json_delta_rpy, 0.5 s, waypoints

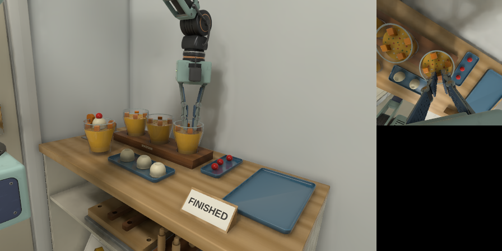R 563 -19 125, 0 0 -100, 71 -70 0, 15. Base. Camera -2 -445 298, 77 59 -25, 62 -78 6

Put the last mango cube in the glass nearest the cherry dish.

{"arm": {"position": {"x": -0.3, "y": -0.1, "z": -1.0}, "rotation": {"roll": 0.1, "pitch": -0.1, "yaw": -0.1}, "grip": 0.22}}
